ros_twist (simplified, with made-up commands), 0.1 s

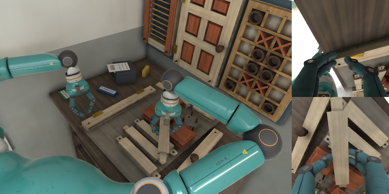R 412 -216 106, -1 -1 -100, -13 99 0, 32, tips 0 -25 145, 12 25 147, -12 25 146. L 459 136 62, -19 -27 -94, 61 -78 11, 18, tips 0 18 146, 12 -17 147, -12 -17 147. Base. Camera -155 -243 742, 75 14 -65, 24 -97 6

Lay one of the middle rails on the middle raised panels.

right_twist: {linear: {x: 0.126, y: -0.155, z: -0.006}, angular: {x: -0.01, y: 0.04, z: -1.03}}
right_gripper: {position: 0.018}
right_thumb: {thumb_x: 0.000, thumb_y: 0.000, thumb_z: 0.000}
right_index: {index_x: 0.000, index_y: 0.000, index_z: 0.000}
right_middle: {middle_x: 0.000, middle_y: 0.000, middle_z: 0.000}
left_twist: {linear: {x: 0.000, y: 0.000, z: 0.000}, angular: {x: 0.00, y: 0.00, z: 0.00}}
left_gripper: {position: 0.019}
left_thumb: {thumb_x: 0.000, thumb_y: 0.000, thumb_z: 0.000}
left_index: {index_x: 0.000, index_y: 0.000, index_z: 0.000}
left_middle: {middle_x: 0.000, middle_y: 0.000, middle_z: 0.000}
cmd_vel: {linear: {x: 0.000, y: 0.000}, angular: {z: 0.00}}
